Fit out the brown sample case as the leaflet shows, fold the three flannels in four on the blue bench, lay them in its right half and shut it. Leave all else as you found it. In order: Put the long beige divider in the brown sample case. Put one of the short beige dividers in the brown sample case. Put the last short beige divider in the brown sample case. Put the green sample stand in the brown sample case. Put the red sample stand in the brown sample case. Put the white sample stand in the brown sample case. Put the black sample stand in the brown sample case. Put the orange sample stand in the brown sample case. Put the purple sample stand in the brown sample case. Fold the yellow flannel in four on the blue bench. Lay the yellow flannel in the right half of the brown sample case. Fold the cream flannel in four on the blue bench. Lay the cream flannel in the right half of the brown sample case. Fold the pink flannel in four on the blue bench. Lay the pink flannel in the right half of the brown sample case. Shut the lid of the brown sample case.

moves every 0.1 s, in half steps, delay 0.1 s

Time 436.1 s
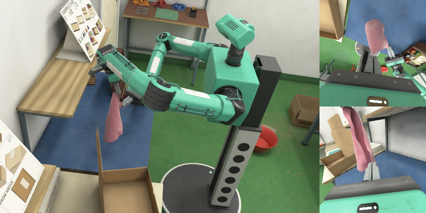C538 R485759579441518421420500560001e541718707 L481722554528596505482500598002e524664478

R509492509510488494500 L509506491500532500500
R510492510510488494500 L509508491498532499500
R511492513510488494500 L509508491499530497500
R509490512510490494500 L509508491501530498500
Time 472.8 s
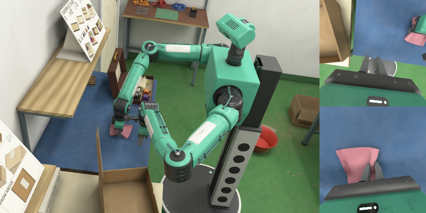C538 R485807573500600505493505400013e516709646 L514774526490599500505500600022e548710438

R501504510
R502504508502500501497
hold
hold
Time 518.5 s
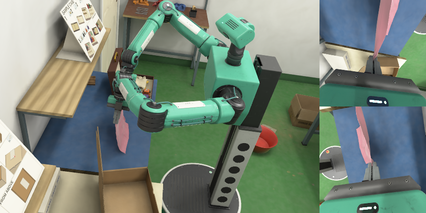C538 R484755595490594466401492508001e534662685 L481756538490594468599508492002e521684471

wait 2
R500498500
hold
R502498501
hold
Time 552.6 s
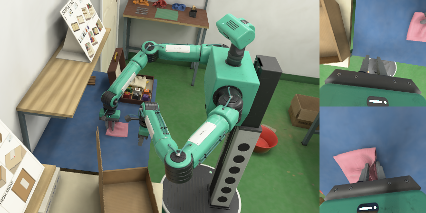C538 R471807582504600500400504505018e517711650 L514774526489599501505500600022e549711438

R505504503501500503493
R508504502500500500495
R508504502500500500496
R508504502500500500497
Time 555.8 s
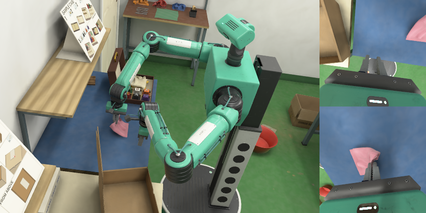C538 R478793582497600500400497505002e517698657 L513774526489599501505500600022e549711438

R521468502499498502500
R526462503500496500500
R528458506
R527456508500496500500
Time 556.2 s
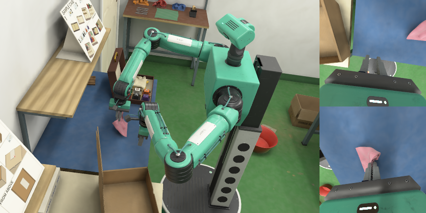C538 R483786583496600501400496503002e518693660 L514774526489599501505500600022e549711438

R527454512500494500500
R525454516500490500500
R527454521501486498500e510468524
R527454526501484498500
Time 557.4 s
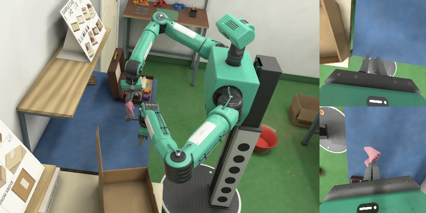C538 R495765599498600500404498473002e527679682 L514774526489599501505500600022e549711438

R502498501
hold
hold
hold
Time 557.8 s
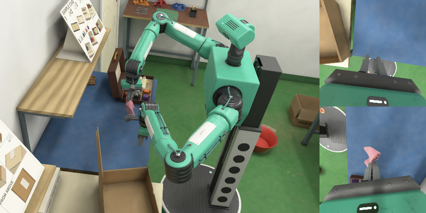C538 R495765599498600500404498472002e526679681 L513774526489599501505500600022e549711438

hold
hold
hold
hold
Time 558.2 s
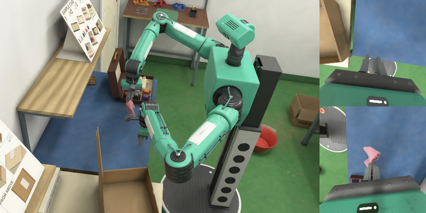C538 R495765599498600500404498472002e526678681 L514774526489599501505500600022e549711438

hold
hold
hold
R503498504
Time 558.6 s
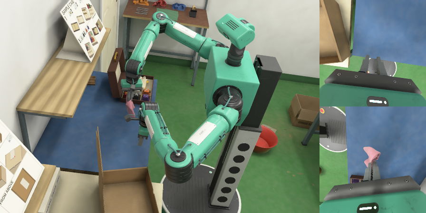C538 R495765599498600500404498473002e526678681 L514774526489599501505500600022e549711438

R505494521500492500500
R509488539501484498500
R511486547501482498500
R513486548501480498500e521492536
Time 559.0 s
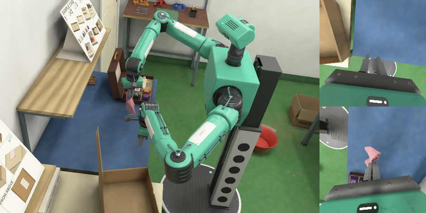C538 R496763606499600500407499464002e529678687 L514774526489599501505500600022e549711438

R513488548501480498500
R513488548500480500500
R513490548500480500500
R514492551501480498500
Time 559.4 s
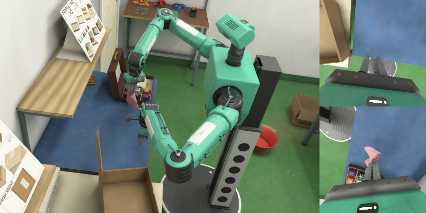C538 R498761615499600500413499450002e535677696 L514774526489599501505500600022e549711438

R514494551501482498500
R512494550501482498500
R512494550501480498500
R512494550501482498500e527498530
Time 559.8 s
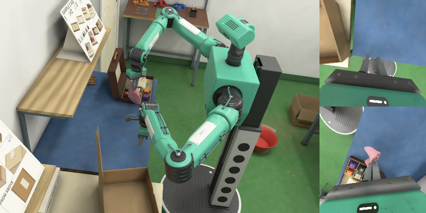C538 R500760626500600500421501438002e541678705 L514774526489599501505500600022e549711438

R511496551502484501500
R511496551502482501500
R510496553503482499500
R508496552503482499500
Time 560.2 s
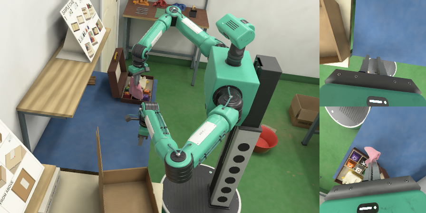C538 R502759636500600501429501430002e547678711 L514774526489599501505500600022e549711438

R507496554503482499500
R507496554503484499500
R509496555503484499500
R509496555503482499500e535500528
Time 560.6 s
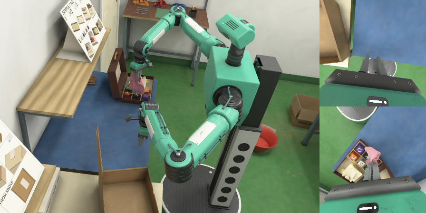C538 R503759649501600503440503420002e556680720 L514774526489599501505500600022e549711438

R506496556503482499500
R506496553503482499500
R507498554503482499500
R507498554503484499500
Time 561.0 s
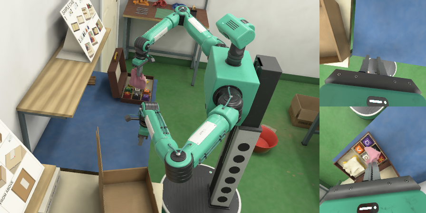C538 R504758660501600505451505413002e564681726 L514774526489599501505500600022e549711438

R507498554503484499500
R507498554503484499500
R506498553503486499500
R506498553503488499500e530504516
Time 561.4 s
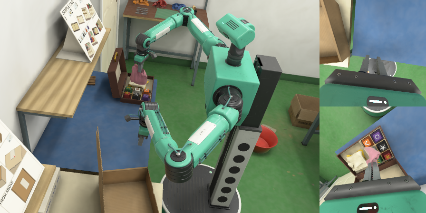C538 R505758672501600506462506408002e572684731 L514774526489599501505500600022e549711438

R506500553503488499500e527500512
R506500553503488499500
R506498553505488498500
R506498553505486498500
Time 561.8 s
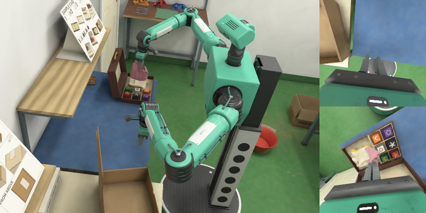C538 R506758682501600508469508405002e577684733 L514774526489599501505500600022e549711438

R506498553503486499500
R506500553503488499500
R506500553503488499500
R506500553504488497500
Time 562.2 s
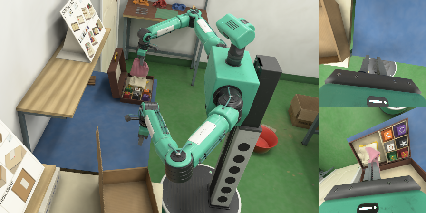C538 R507759694501599510479510403002e583687736 L514774526489599501505500600022e549711438

R504500552504488497500
R504500552504488500500
R507502551504488500500
R507506551505490498500e518500505 L503498499
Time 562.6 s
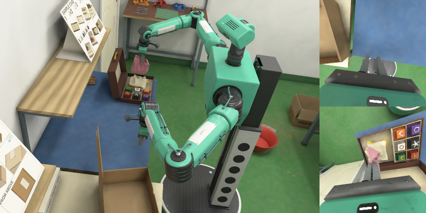C538 R507759705501599513488513402002e589689738 L513774526489599501505500600022e549711438

R506508548504494497500
R504508543503494499500
R504508534504494500500
R503506524
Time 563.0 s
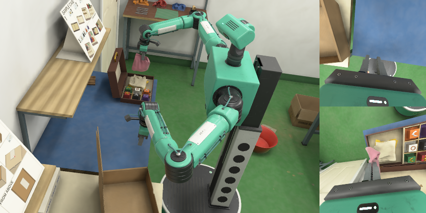C538 R508761715501599515493515401002e593690739 L514774526489599501505500600022e549711438

R502502513
hold
hold
hold
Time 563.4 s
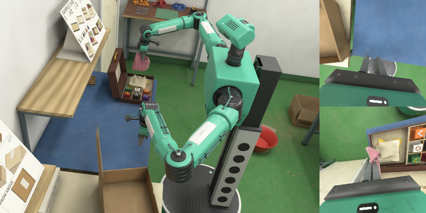C538 R508762718501599516494516401002e594691740 L514774526489599501505500600022e549711438

hold
hold
R502498496
hold
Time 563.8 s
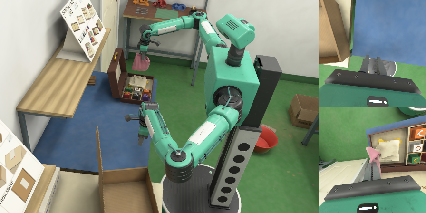C538 R508762718501599516494516401002e594691740 L514774526489599501505500600022e549711438

R502498496500498500500
hold
hold
hold
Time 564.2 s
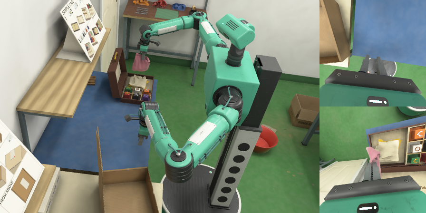C538 R508762717501599516495516401002e594691740 L514774526489599501505500600022e549711438

hold
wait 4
R500500491
R500504484
R498510478
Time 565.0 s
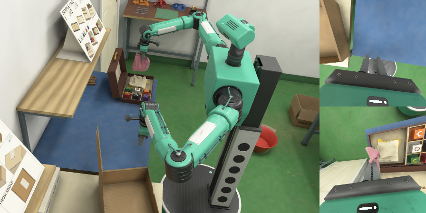C538 R508763716501599516495516401002e593691739 L514774526489599501505500600022e549711438

R497516476502500501500
R497520476
R498524478503500499500
R499528481503500499500
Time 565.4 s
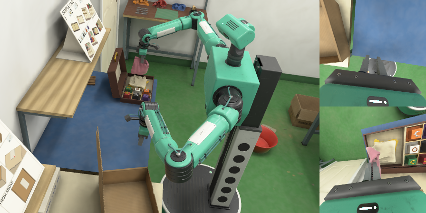C538 R507767712501599517495517402002e590691739 L514774526489599501505500600022e549711438

R499530486504500500500
R501534489504500500500e476514494
R501534489506500501500e476516494
R500530491506500501500
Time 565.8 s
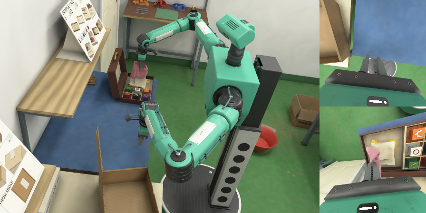C538 R506775709501598521495521402002e585693737 L514774526489599501505500600022e549710438

R500526491507500499500
R501520494507500499500
R503516495
hold
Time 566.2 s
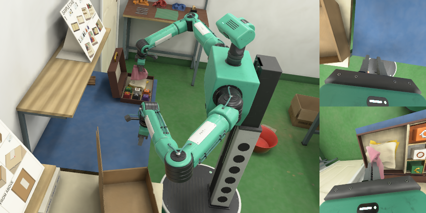C538 R506780707502597525494525403002e581694736 L514774526489599501505500600022e549711438

hold
hold
hold
R501502494503500499500
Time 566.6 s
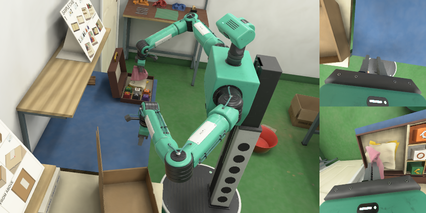C538 R506780707501597525494525403002e581694736 L514774526489599501505500600022e549710438

R500504487504500500500
R501506482506498501500
R502508479506498501500
R502514476505500498500
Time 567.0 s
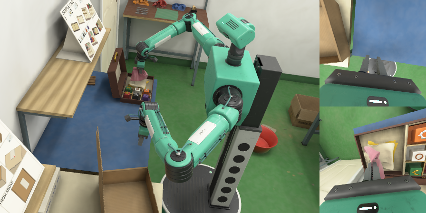C538 R506782705501596528495528404002e579694735 L514774526489599501505500600022e549710438

R500516475507500499500
R500516479
R501516480504500500500
R501514485504500500500
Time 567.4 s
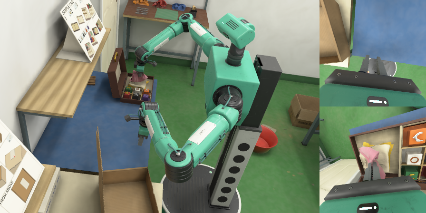C538 R506786700502595532495532405002e573695733 L514774526489599501505500600022e549710438

R501510489504500500500
R501504494
hold
hold
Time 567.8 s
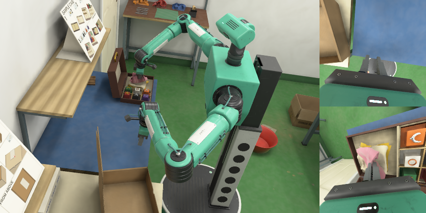C538 R506788698502594535495535406002e570695731 L514774526489599501505500600022e549710438

hold
R503490504
R502480508497502501500
R504472514495504502500
R504466518494506503500
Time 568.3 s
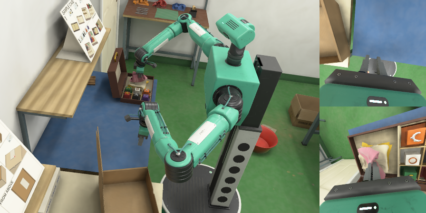C538 R506785699502594533494533406002e571695732 L514774526489599501505500600022e549710438

R501462519494506503500
R502460517494508503500e523484508
R502458517494512503500e523484508
R502458517494516503500
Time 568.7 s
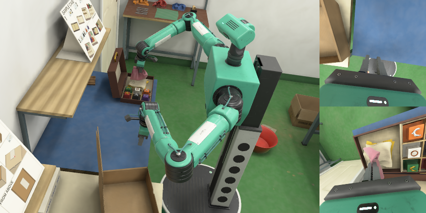C538 R506777704501596528486527405002e580692735 L514774526489599501505500600022e549711438

R502462517494516503500
R503470515494516503500
R501476514493516505500
R501482514495516504500
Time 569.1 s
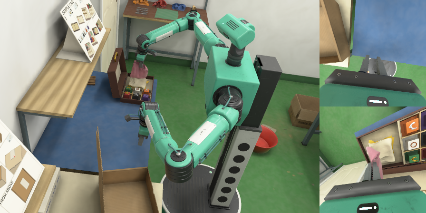C538 R506770707501597522474522406002e585692737 L514774526489599501505500600022e549711438

R502488513495516504500
R501490510495516504500
R501492510496516503500
R501494510498514504500
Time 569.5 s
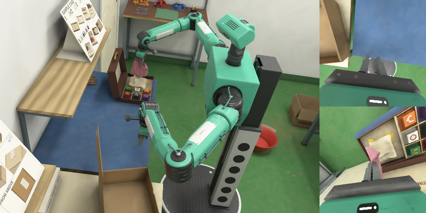C538 R506768710501598519464518409002e587692738 L514774526489599501505500600022e549711438

R502496508498512504500
R503498504498508504500
R502498501
R503498499500502500500
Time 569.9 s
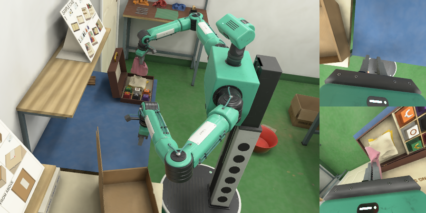C538 R506768711500598518457516411002e589693739 L514774526489599501505500600022e549711438

hold
hold
hold
hold
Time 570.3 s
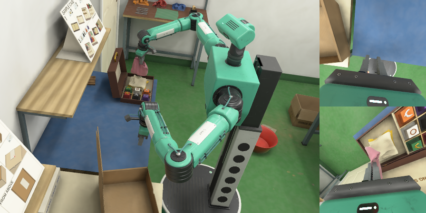C538 R506768711501598518456516412002e588693739 L514774526489599501505500600022e549711438

hold
hold
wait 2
R501504498
R501512498
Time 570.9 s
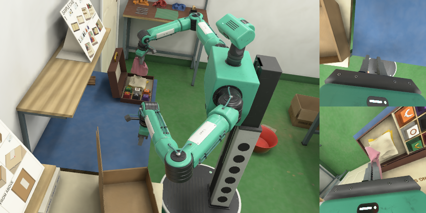C538 R506768711501598518456516412002e588693739 L514774526489599501505500600022e549711438

R501520498
R501526498503500499500
R502528496504498500500
R502530492505496498500
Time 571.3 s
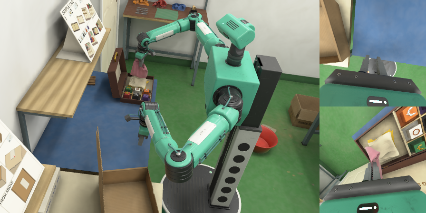C538 R506774711501598519457518412002e586694738 L514774526489599501505500600022e549711438

R502528488505494498500
R501528485507492499500
R501526482507490499500
R501522482506490497500e468494487
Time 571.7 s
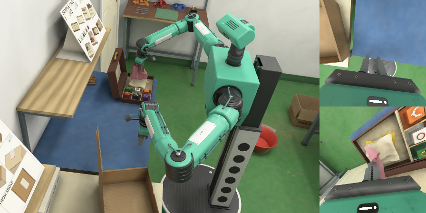C538 R506780708501597523461522410002e583695737 L514774526489599501505500600022e549711438

R501520480505490496500e470494488
R501516480505490496500
R503516481505488496500
R502518483505488498500
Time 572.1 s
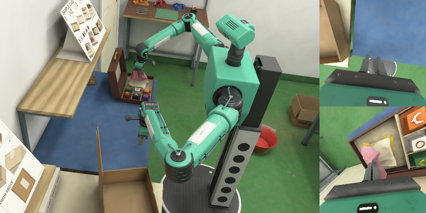C538 R506784705502596527469526409002e578694735 L514774526489599501505500600022e549711438

R502518483505488498500
R501516480506490497500
R501516482505490496500
R501514485505490496500
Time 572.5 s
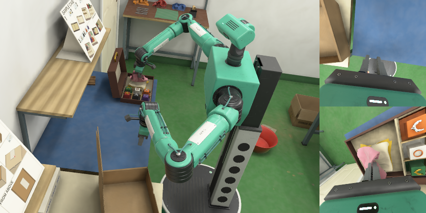C538 R506789700502595532479531407002e572695732 L514774526489599501505500600022e549711438

R502510488504492497500
R503506490503494499500e488510493
R503504495e494512499
hold
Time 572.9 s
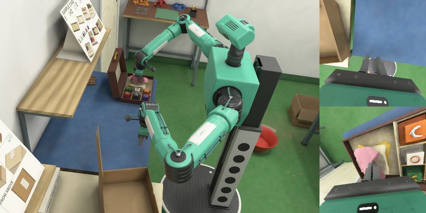C538 R506791699502594534483533407002e570696731 L514774526489599501505500600022e549711438

hold
R503500499
hold
hold
hold
